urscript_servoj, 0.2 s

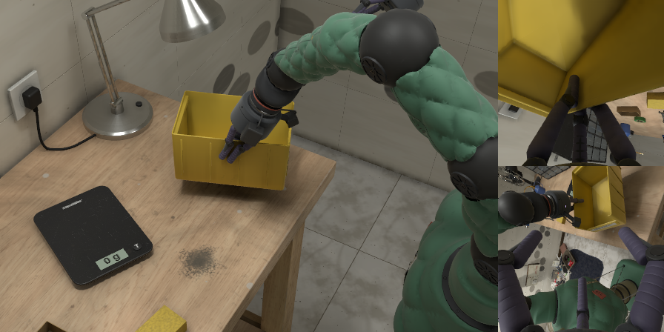R joints 19 -14 18 120 51 52 91, 435 -175 325, 44 73 -53, 65 -66 -37, 102. L joints -20 24 22 98 -63 40 149, 577 77 146, 40 16 -90, -91 17 -38, 7. Torso joints 265. Camera 81 955 1073, 33 -65 -69, -88 -48 3
servoj([0.3380, -0.2517, 0.3132, 2.0871, 0.8961, 0.9086, 1.5857]) # right
rq_move(0) # right
servoj([-0.3426, 0.4174, 0.3857, 1.7025, -1.1052, 0.6907, 2.6068]) # left
rq_move(237) # left
set_torso([0.265])

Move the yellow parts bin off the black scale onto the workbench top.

servoj([-0.3669, 0.4343, 0.4414, 1.7134, -1.1874, 0.6421, 2.7031]) # left
rq_move(255) # left
